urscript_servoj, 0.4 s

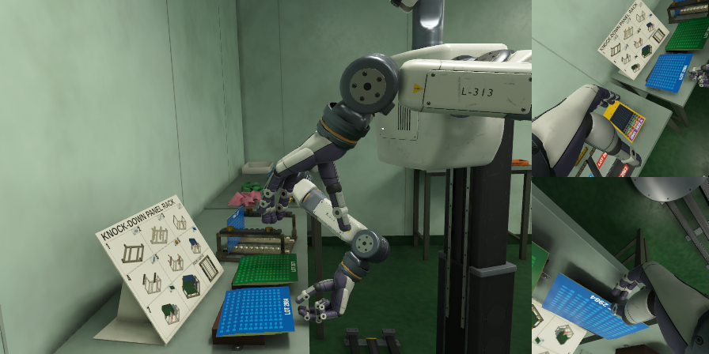R joints 51 2 -120 94 14 -93 -49, 388 -2 868, 94 -24 -24, -23 6 -97, 11, tips 15 34 124, 24 59 126, 6 60 125, -10 40 66, -21 39 59. L joints 55 77 -51 116 96 -61 -17, 476 294 1174, 0 0 -100, -64 77 0, 96, tips 15 12 123, 21 -106 124, 4 -106 125, -13 -107 122, -28 -104 102. Torso joints 873. Base. Camera 678 834 1336, -24 -96 -16, -97 25 -5
servoj([0.8834, 0.0431, -2.0995, 1.6340, 0.2457, -1.6283, -0.8541]) # right
rq_move(227) # right
set_thumb([0.015, 0.034, 0.124]) # right
set_index([0.024, 0.059, 0.126]) # right
set_middle([0.006, 0.060, 0.125]) # right
set_ring([-0.010, 0.040, 0.066]) # right
set_little([-0.021, 0.039, 0.059]) # right
servoj([0.9575, 1.3505, -0.8943, 2.0187, 1.6675, -1.0651, -0.2920]) # left
rq_move(0) # left
set_thumb([0.015, 0.012, 0.123]) # left
set_index([0.021, -0.106, 0.124]) # left
set_middle([0.004, -0.106, 0.125]) # left
set_ring([-0.013, -0.107, 0.122]) # left
set_little([-0.028, -0.104, 0.102]) # left
set_torso([0.873])
set_base([0.000, 0.000, 0.0000])

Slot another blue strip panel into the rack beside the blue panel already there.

servoj([0.8604, 0.0829, -2.0417, 1.6171, 0.2097, -1.6002, -0.9186]) # right
rq_move(207) # right
set_thumb([0.015, 0.030, 0.124]) # right
set_index([0.024, 0.063, 0.126]) # right
set_middle([0.006, 0.064, 0.125]) # right
servoj([0.9564, 1.3500, -0.8950, 2.0183, 1.6665, -1.0640, -0.2921]) # left
